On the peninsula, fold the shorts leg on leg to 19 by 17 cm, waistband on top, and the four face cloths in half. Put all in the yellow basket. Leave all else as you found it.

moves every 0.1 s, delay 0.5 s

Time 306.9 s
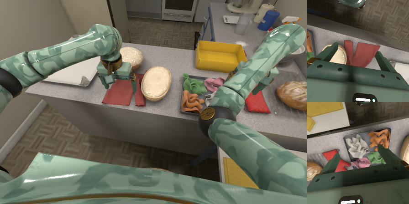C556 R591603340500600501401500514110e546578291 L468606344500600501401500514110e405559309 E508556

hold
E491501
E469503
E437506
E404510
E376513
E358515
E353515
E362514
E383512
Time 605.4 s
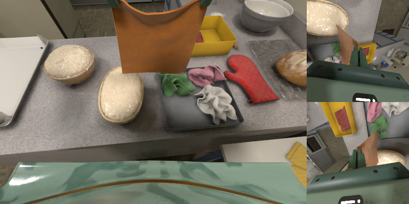C560 R534536344496587550506550414002e604515303 L480536342505587550509450586003e413516306 E500560

B492557510
B492556510
B492555509
B492553509
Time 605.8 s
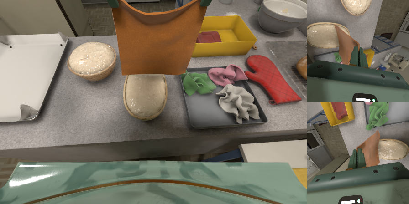C560 R534536344496587550506550414002e605515303 L480536342505587550509450586003e414516306 E500560

B493551509
B494547508
L500500500 B494542507
B494537507
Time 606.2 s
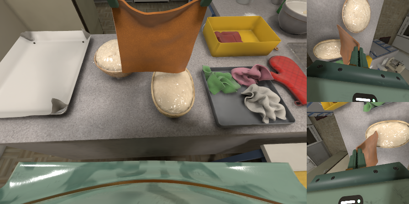C560 R534536344496587550506550414002e605515303 L480536343505587550509450586003e415516306 E500560

B496532506
L501499499500499500500 B497526505
B497520503
B498513502
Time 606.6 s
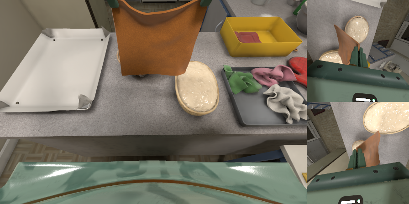C560 R534536344497587550506550414002e605515303 L480536343506587550509450586003e414516306 E500560

B499506501
hold
hold
hold
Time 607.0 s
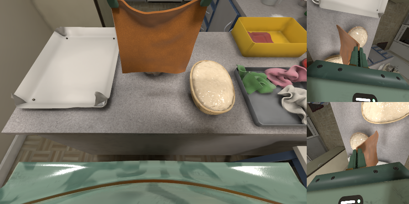C560 R534536344497587550506550414002e604515303 L480536343505587550508450586003e413516306 E500560

hold
hold
hold
hold
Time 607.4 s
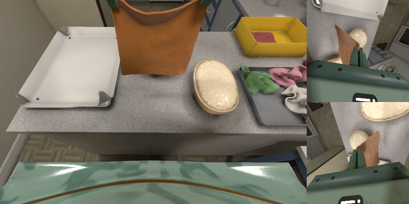C560 R534536344496587550506550414002e602515303 L480536343505587550508450586003e411516305 E500560

R497504491495500501500 L496504491495499498500
R493509482490500502500 L492509481490498497500
R490512476488499503500 L489512475488497496500
R489514474487499503500 L488513472487498496500
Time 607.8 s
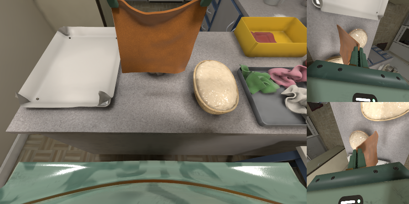C560 R534536344496587550506550414002e602515303 L480536343505587550508450586003e411516305 E500560

R489515472487500503500 L488514471487498496500
R489515471487500503500 L487515470487498496500
R490515471488499503500 L488516470487497496500
R491515472487499504500 L490516470487497496500e484510491
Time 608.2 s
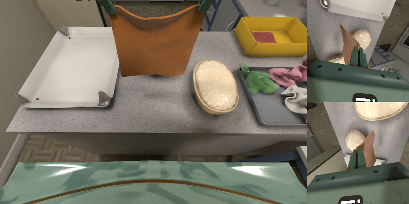C560 R532538339495590542505543410002e602514303 L478538338507590542505457590003e409516304 E500560

R493514474487500504500 L493515472487498496500e487512493
R496514477488500503500 L496514476488498496500
R498513480491500501500 L498513479490499498500
R500513482494500500500e502510501 L500513481493500499500e497503497
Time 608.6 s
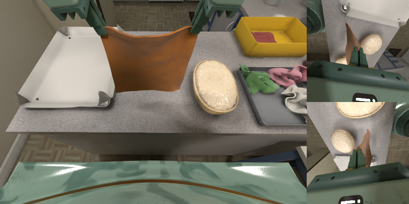C560 R527545327490596525504526404002e601513303 L473545326512596526500473596003e401517300 E500560

R500513484495500500500 L501512483495500500500e498505499
R501512485496500500500 L501512485496500500500e499507500
R501511487496500500500 L500511487496500500500e498509500
R500508489496500500500 L500508489496500500500e499506500
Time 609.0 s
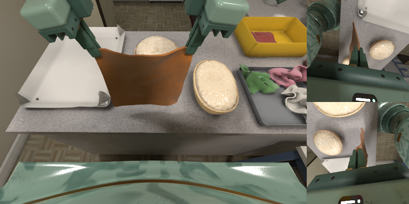C560 R525551317486599509504510401002e602516304 L470551315517598511496490599003e395521296 E500560

R500505493 L500505493e499504500
R500502497 Le499502500
R500500499499500500500
hold
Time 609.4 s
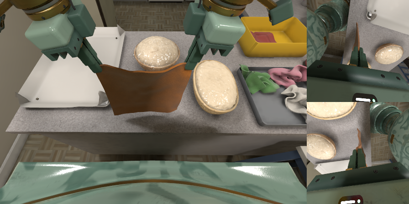C560 R525556310486599503504503400002e602520304 L471556308517598504496497600003e393524296 E500560

hold
hold
R500499500
R500501500 L500502499
